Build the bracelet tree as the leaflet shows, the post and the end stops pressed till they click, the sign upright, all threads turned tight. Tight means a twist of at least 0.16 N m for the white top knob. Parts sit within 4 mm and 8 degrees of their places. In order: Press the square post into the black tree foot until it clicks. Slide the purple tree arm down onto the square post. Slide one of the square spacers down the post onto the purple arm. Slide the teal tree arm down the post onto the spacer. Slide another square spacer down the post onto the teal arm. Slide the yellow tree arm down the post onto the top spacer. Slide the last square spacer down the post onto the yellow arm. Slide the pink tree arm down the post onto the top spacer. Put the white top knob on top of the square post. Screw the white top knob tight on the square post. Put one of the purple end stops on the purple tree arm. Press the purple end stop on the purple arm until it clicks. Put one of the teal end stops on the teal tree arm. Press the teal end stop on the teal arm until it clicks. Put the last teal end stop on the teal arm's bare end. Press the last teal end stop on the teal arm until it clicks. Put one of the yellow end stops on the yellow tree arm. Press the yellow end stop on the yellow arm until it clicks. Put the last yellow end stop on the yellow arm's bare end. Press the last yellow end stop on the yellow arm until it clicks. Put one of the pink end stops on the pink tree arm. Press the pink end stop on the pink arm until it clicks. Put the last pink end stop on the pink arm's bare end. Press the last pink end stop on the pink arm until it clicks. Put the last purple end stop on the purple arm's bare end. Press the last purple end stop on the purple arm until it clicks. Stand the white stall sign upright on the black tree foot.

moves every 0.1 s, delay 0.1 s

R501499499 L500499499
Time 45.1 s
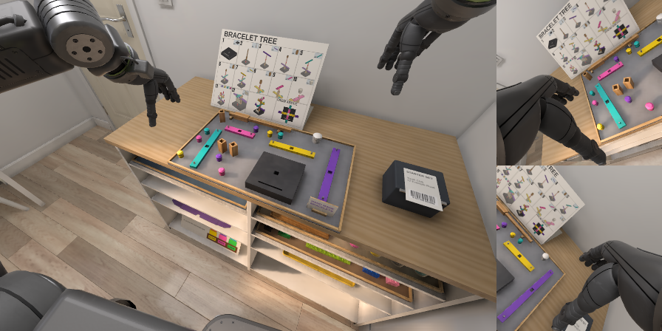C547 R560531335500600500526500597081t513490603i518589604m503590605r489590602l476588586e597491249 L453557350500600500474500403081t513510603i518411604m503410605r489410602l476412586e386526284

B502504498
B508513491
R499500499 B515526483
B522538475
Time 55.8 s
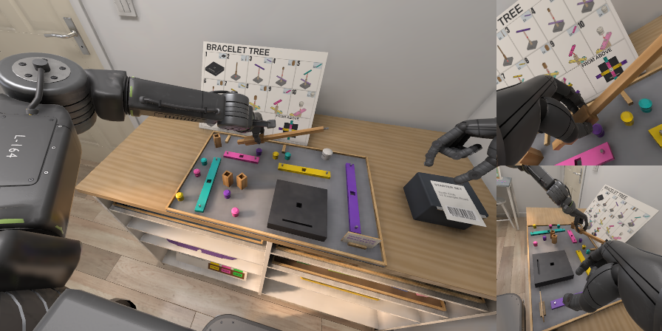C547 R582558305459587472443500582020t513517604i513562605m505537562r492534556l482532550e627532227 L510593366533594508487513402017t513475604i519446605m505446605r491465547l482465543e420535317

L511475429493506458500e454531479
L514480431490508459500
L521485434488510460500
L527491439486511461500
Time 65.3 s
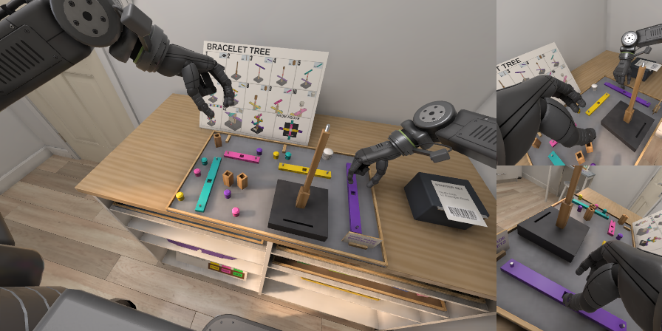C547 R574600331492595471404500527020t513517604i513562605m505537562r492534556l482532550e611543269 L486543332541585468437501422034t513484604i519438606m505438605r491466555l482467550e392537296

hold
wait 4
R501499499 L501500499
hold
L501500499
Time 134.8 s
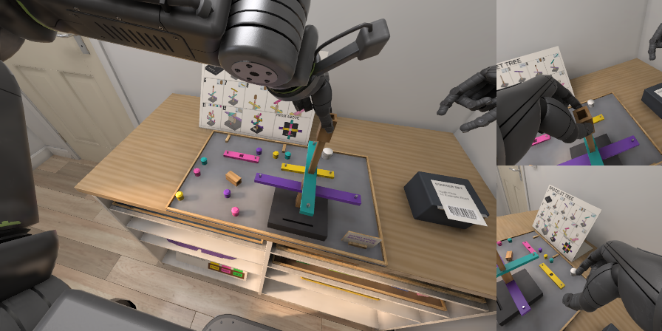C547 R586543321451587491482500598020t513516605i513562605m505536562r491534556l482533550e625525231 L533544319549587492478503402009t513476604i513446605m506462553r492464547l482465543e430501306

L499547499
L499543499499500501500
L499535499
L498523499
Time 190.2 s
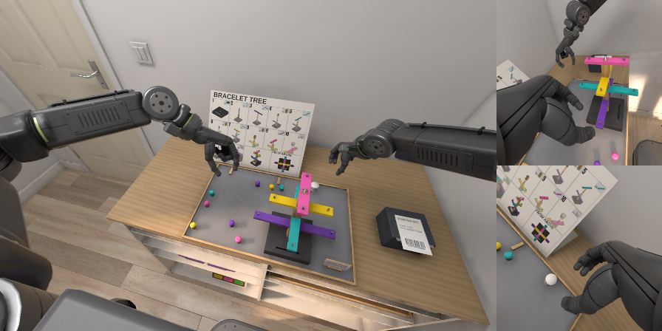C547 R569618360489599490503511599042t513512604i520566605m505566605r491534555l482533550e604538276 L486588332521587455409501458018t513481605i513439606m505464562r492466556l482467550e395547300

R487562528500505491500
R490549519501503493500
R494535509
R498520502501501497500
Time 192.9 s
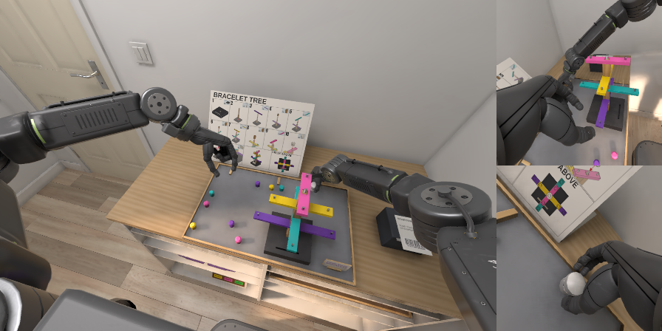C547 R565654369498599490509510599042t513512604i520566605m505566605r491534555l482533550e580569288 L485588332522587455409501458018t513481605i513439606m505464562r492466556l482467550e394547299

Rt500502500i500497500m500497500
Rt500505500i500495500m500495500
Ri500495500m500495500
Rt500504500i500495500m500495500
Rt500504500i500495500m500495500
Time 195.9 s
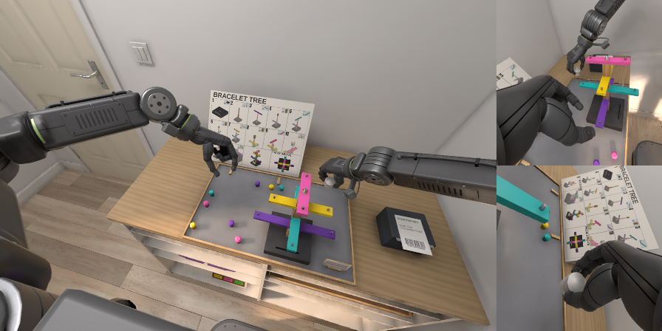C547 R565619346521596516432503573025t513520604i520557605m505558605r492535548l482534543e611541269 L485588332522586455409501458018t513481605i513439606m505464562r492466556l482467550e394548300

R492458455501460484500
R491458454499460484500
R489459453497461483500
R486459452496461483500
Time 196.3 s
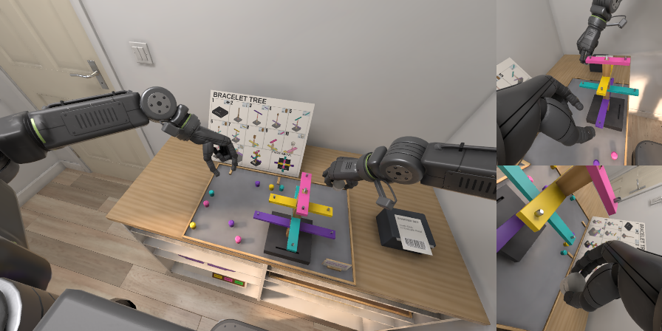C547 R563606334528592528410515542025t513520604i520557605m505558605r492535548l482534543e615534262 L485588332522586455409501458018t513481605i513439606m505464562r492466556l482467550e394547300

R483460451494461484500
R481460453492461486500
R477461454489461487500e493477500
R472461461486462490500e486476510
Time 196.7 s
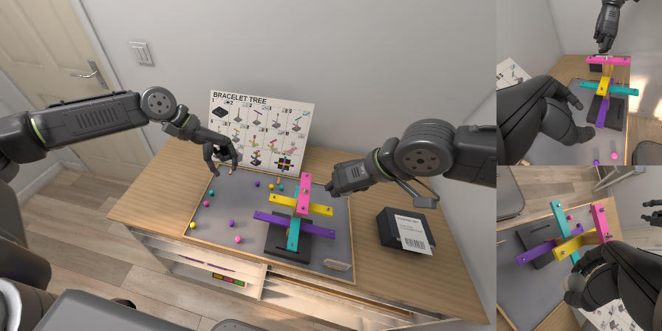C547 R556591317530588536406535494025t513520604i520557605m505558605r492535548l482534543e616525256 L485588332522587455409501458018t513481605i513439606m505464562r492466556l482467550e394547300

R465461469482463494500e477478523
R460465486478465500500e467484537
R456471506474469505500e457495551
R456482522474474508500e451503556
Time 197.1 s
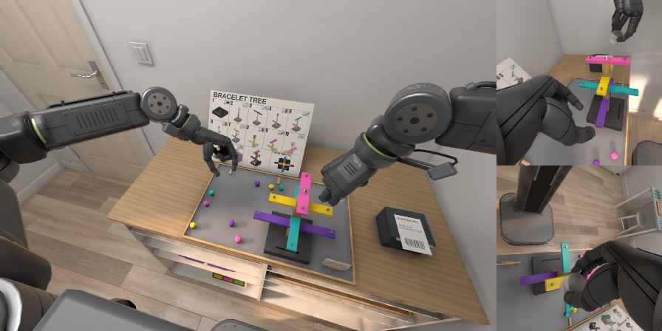C547 R546581310523593529418534455025t513520604i520557605m505558605r492535548l482534543e611519261 L486588332522587455409501458018t513481605i513439606m505464562r492466556l482467550e394548300

R461494529477481510500e450509552
R472505524484487508500e461512539
R486511513491493506500e477512523
R496512503496497503500
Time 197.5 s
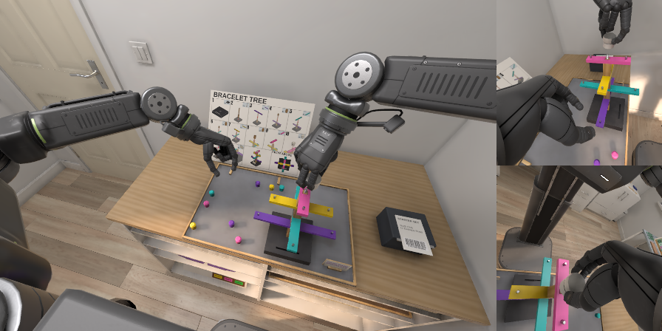C548 R534579317510599509428513432025t513520604i520557605m505558605r492535548l482534543e596521277 L486588332522586455409500458018t513481605i513439606m505464562r492466556l482467550e394547299

hold
hold
hold
hold
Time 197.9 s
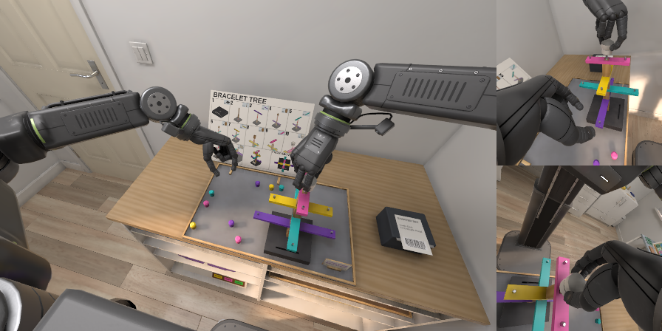C547 R534582318508599507428510431025t513520604i520557605m505558605r492535548l482534543e594523280 L485588332522587455409501458018t513481605i513439606m505464562r492466556l482467550e394547300

hold
hold
hold
R502500499499500502500
R502501499499500503500
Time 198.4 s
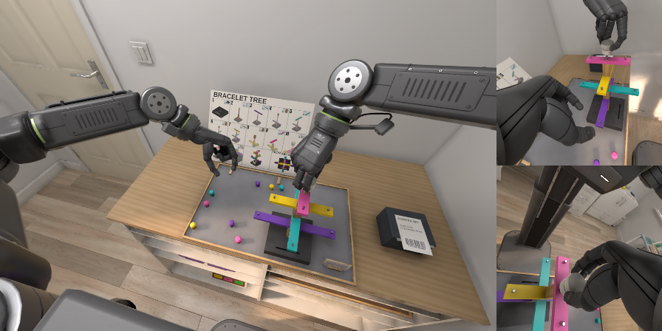C547 R534582318508599507428510431025t513520604i520557605m505558605r492535548l482534543e594523280 L486588332522587455409501458018t513481605i513439606m505464562r492466556l482467550e394547300

R502503500498500505500
R501504500498500505500
R501505500498500504500
R501505499
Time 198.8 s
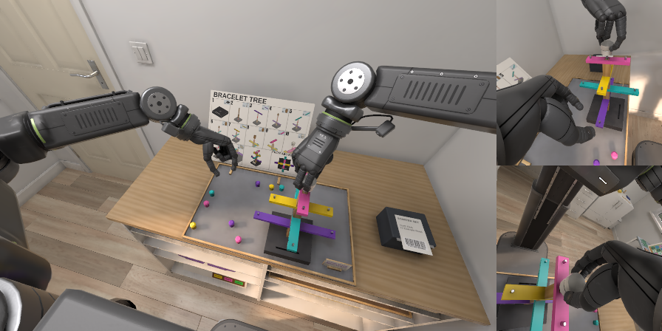C547 R534583318503600504428505431025t513520604i520557605m505558605r492535548l482534543e595526280 L486588332522587455409501458018t513481605i513439606m505464562r492466556l482467550e394547300

R501505499
R500505498
R500504499
hold
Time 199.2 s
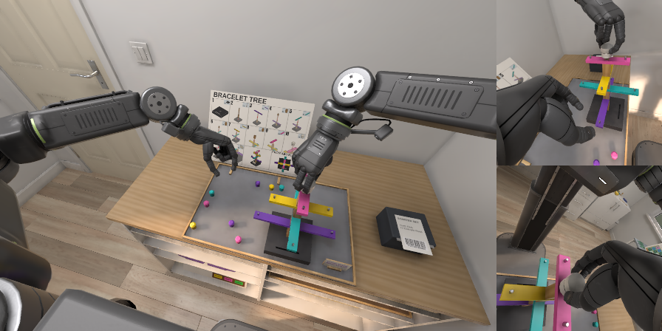C547 R534584319502600504428504431025t513520604i520557605m505558605r492535548l482534543e595527280 L486588332522587455409501458018t513481605i513439606m505464562r492466556l482467550e394547300

R501501499
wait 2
R501500499500502500500t502520494i499490497m500489496r500501499l500501499
R501500499500505500500t502521493
R500500498500515500500
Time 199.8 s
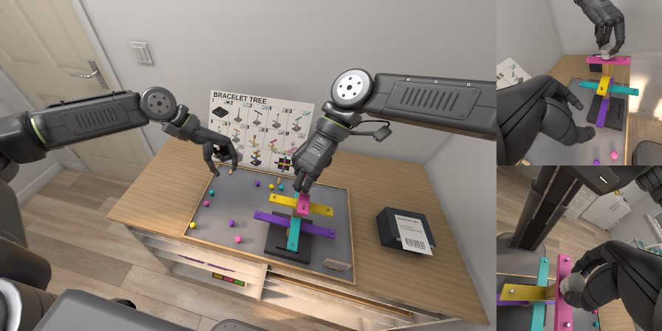C547 R534585319502600504428504431025t513520604i520557605m505558605r492535547l482534543e595527281 L486588332522587455409501458018t513481605i513439606m505464562r492466556l482467550e394547300

R500500498500527500500e514493487
R500501498500544500500i498490497
R500501499501557500500
R500501499501565500500
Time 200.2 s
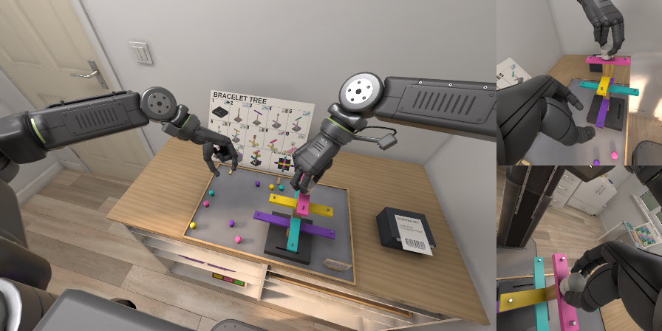C547 R533585318503600503412504452024t513520604i521556605m505558605r492536547l482535543e599525277 L486588332522586455409501458018t513481605i513439606m505464562r492466556l482467550e394547300

R500500499501568500500
R500501500501569501500e498454473
R499501500501566501500
R499501499501555502500
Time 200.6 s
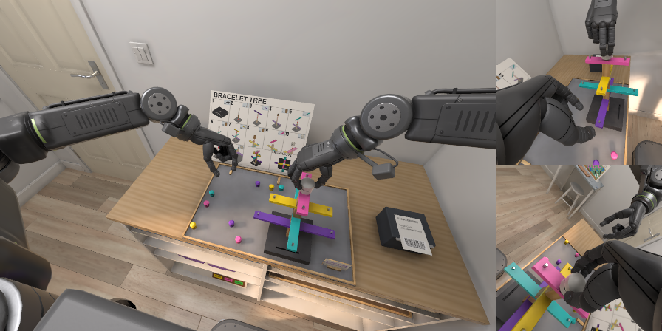C547 R533586319506600500404505526024t513520604i521556605m505558605r492536547l482535543e604515267 L486588332522587455409501458018t513481605i513439606m505464562r492466556l482467550e394548300

R501500499501543501500e438431489
R502500499500534501500t503522494i498491498e448452493
R502501499499530500500e468475497
R501501498499533500500e496500503
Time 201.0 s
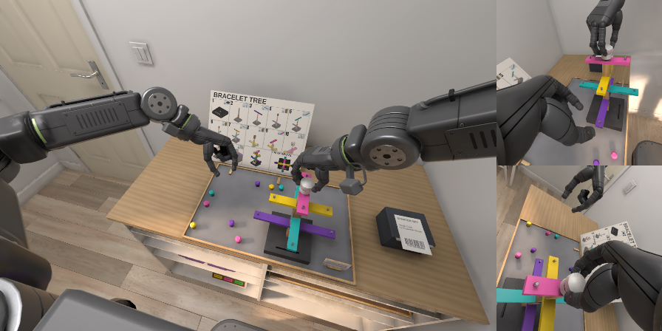C547 R533586319504600499432504573025t513519604i520556605m505557605r492536547l482535543e589494263 L486588332522586455409501458018t513481605i513439606m505464562r492466556l482467550e394548300

R502501499500544499500e518523512
R502501501501557499500e518532522
R502500501502565500500
R502500501502566500500
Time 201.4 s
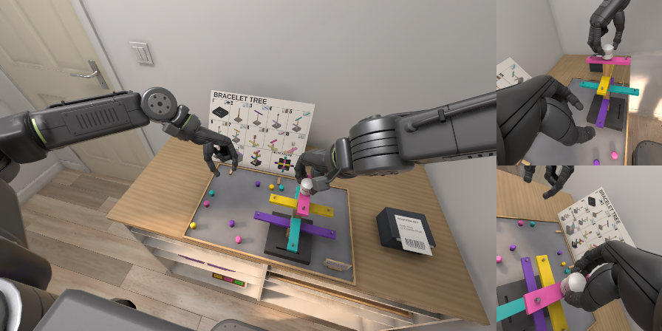C547 R533586319503600495472505596024t513520604i520556605m505558605r492536547l482535543e590496264 L486588332522587455409501458018t513481605i513439606m505464562r492466556l482467550e394548300

R501501500502558499500 L500499499
R501501499501545499500
R501501499501527499500
R502501499500513499500
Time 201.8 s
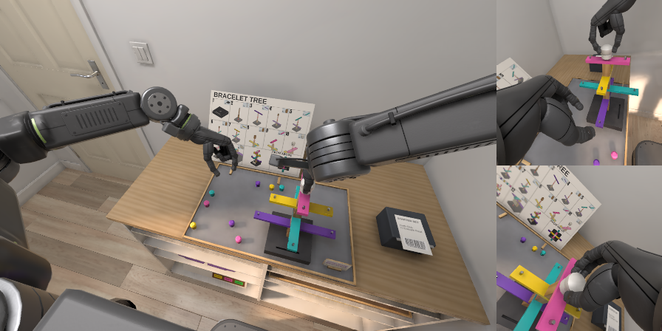C547 R534585320499600496538504592025t513520604i520556605m505558605r492536547l482535543e582498272 L486588332522587455409501458018t513481605i513439606m505464562r492466556l482467550e395547300

hold
hold
hold
R501500499500500500500
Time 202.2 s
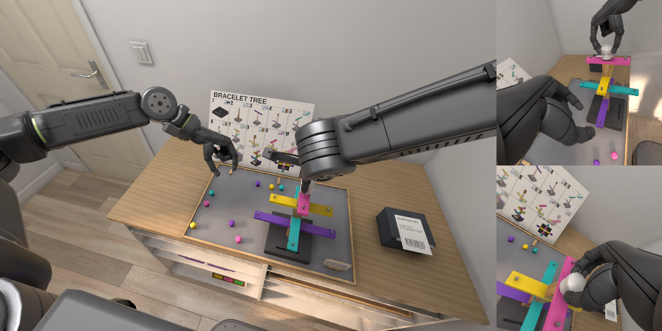C547 R533585320499600496548504588025t513520604i520556605m505558605r492536547l482535543e580498273 L486588332522587455409501458018t513481605i513439606m505464562r492466556l482467550e395547300

hold
hold
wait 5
R501500499500498500500t502519494i498491497m500491497
R501500499499495500500t501508498i499496499m500496499
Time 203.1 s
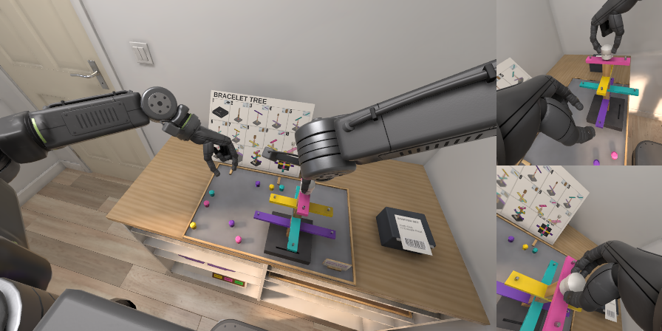C547 R533585320499600496548504588025t513520604i520556605m505558605r492536547l482535543e580498273 L486588332522587455409501458018t513481605i513439606m505464562r492466556l482467550e395547300

R501500499498485501500t500499500i500501500m500501500
R501500499497475501500t500499500
R501500498495460502500t499499500i500502500m500502500e532509487
R501499498493448502500t499499500i500502500m500502500
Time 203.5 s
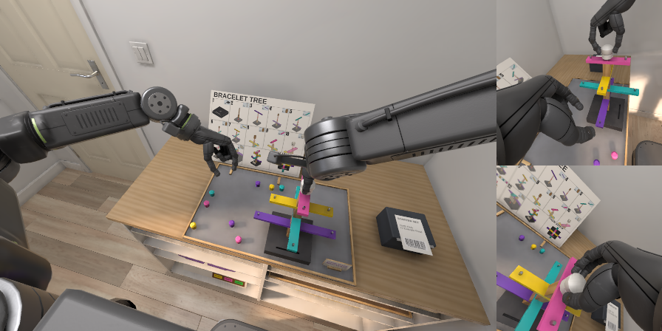C547 R533586319500600493531506595028t514517604i520558605m505559605r492536547l482535543e583499272 L486588332522586455409501458018t513481605i513439606m505464562r492466556l482467550e395547300

R501498498492441501500t499496500i500505500m500504500
R501498499492438500500t500495500i500506500m500506500r500498502l500499501
R500498500494437500500t500497500m500504500r500499505l500498504
R499498500497436500500t500499500r500499504l500499503
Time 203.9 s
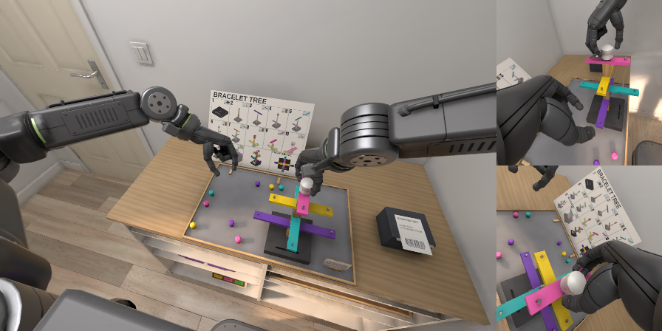C547 R533585319507599485467516593038t513513604i520563605m505564605r492534548l481534543e595504268 L486588332522587455409501458018t513481605i513439606m505464562r492466556l482467550e394547300

R499498499499436501500l501499505e524540506
R500499498500436501500r500501503
R500499498499436501500l501500503
R500500497499437501500r500500503e501540519
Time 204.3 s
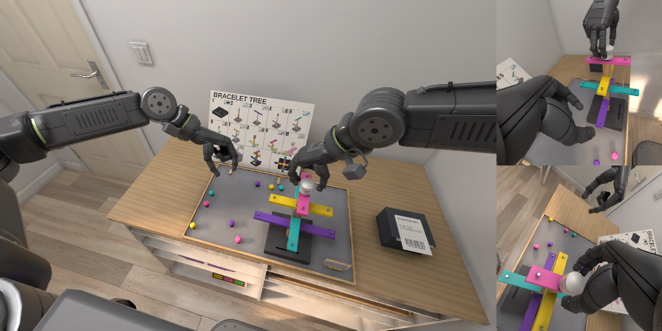C547 R533585319517598492414519547039t513513604i520565605m505565605r492535552l482533548e603516269 L486588332522587455409501458018t513481605i513439606m505464562r492466556l482467550e394548300

R499500497499436501500l500500501
R499500497499436501500t500503500i500497500m500498500r500499502e485525523
R500499497499436501500t500505500i500495500m500495500e479514523
R500499497500438501500i500495500e471496522
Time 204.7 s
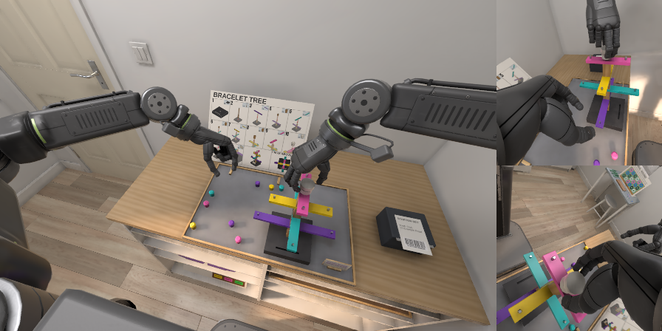C547 R533585319518598504404518477037t513514604i520563605m505564605r492534555l482533550e602528275 L486588332522587455409501458018t513481605i513439606m505464562r492466556l482467550e394547300

R501499497500446501500t499504500i500495500m500495500e471487518
R501499498500457500500t499504500i500495500m500495500
R501499498500474499500t500499500i500497500m500495500
R501500499500491499500t500504499m500499499
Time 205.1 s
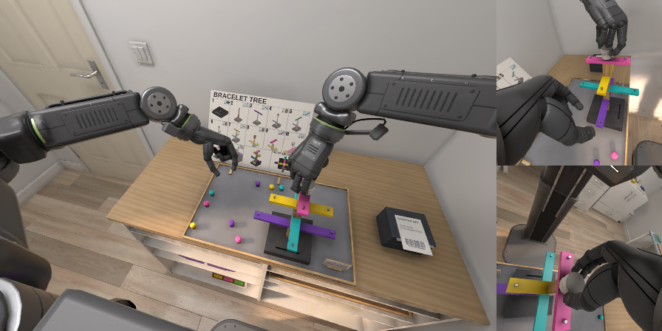C547 R533585319511599513436517425029t513517605i521559606m505558606r492534556l482533550e593526282 L486588332522587455409501458018t513481605i513439606m505464562r492466556l482467550e394547300

R501500499500509500500t501514497i499494498m500496498r500500498l500500499e501496498
R501500499500525500500t502522494i498490497m500493497l500500498
R501500499501540500500t502522494i498489497m500491497r500500497l501500498
R500500499501552500500t503522494i498488497m500490497l501500498e517485481
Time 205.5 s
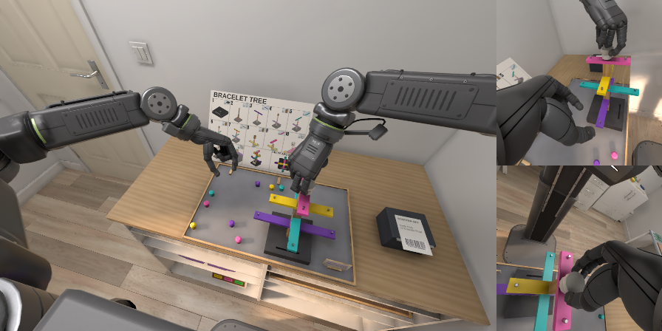C547 R533585319514598510422518440026t512520604i520558605m505558605r492534553l482533548e595524280 L486588332522586455409501458018t513481605i513439606m505464562r492466556l482467550e394547300

R500500500501559500500r500500498l501500498
R501500500501563500500t504522493i498488497r500500498l500500498
R501500501501564500500r500500498l500500498e506468477
R501500500501564501500
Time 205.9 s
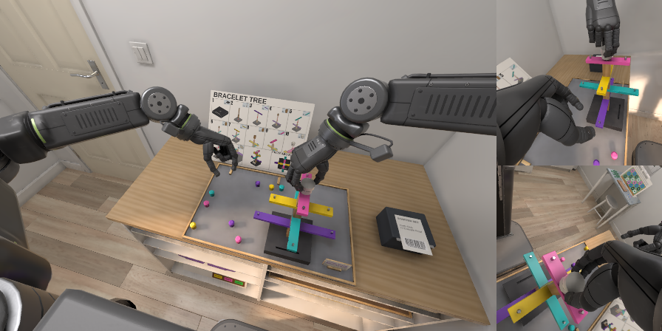C547 R533585319519598499402519503025t512520604i520558605m505558605r492534551l482533546e600516273 L486588332522586455409501458018t513481605i513439606m505464562r492466556l482467550e394547300

R502500500501564501500r500500498l500500498e491461481
R502500499501564501500e489468485
R502500499500563501500e489478491
R501500499500563500500r499501498l500501499e492490499
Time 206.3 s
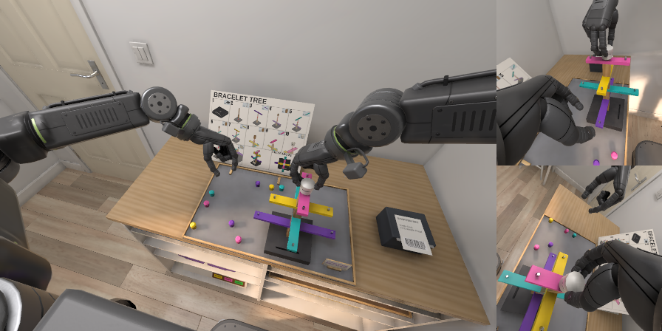C547 R534585319515598489423518561025t512520604i520558605m505558605r492534549l482533544e598507268 L486588332522586455409501458018t513481605i513439606m505464562r492466556l482467550e394547300

R501500499501563500500e489494505
R502500500502564500500
R502500499502564500500
R502500499501563499500e463483512
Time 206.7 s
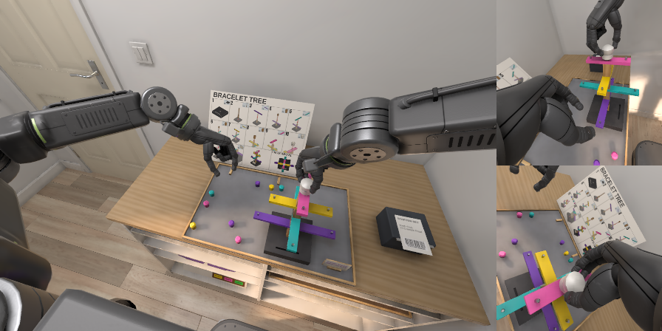C547 R533585319503598482483518597025t512520604i520558605m505558605r491534548l482534543e594503267 L486588332522587455409500458018t513481605i513439606m505464562r492466556l482467550e394547300

R501500499501555499500t504522493r500501499l500501500
R501500499501544499500
R501500499501528499500
hold
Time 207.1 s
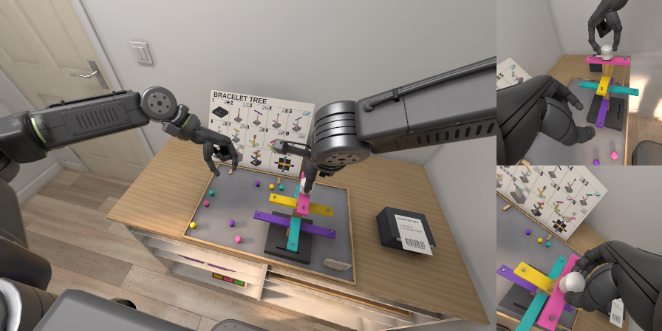C547 R534585319493599484541517590025t512520604i520558605m505558605r491535547l482535543e584498271 L486588332522587455409501458018t513481605i513439606m505464562r492466556l482467550e395547300

hold
R500500499
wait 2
R500500499499498500500t502511498i499494499m500495499
R500500499499495500500t501500500i500499500m500499500
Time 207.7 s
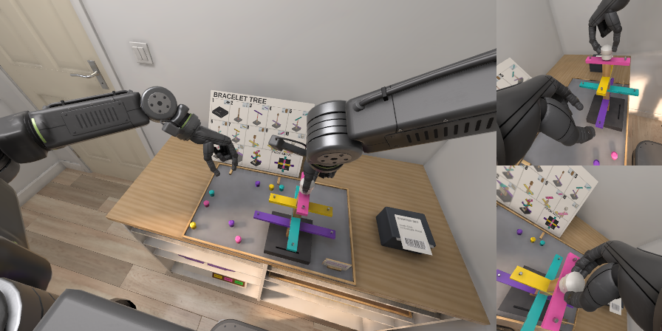C547 R534585319492599485547517586025t512520604i520558605m505558605r491535547l482535543e581498272 L486588332522587455409501458018t513481605i513439606m505464562r492466556l482467550e394547300

R500500499500486500500t500499500i500501500m500501500
R500500499500475500500t500499500i500502500m500502500e515504495
R499500499500460501500t500499500i500503500m500502500
R500499498500448501500t500498500i500503500m500503500
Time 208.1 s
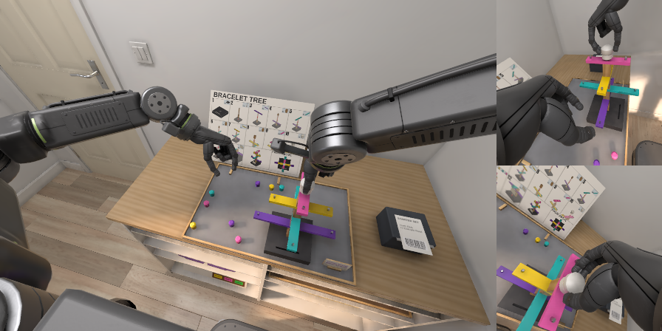C547 R534585319495599484536517592030t513517605i520560606m505559605r491535547l482535543e584498271 L486588332522586455409501458018t513481605i513439606m505464562r492466556l482467550e394547300

R500499498500441501500t500495500i500505500m500505500r500500502l500500501e536520490
R500499498500438501500t500496500r500499503l500498504
R500499499500437501500t500498500r500499506l500499503
R499499499500436501500l501498503
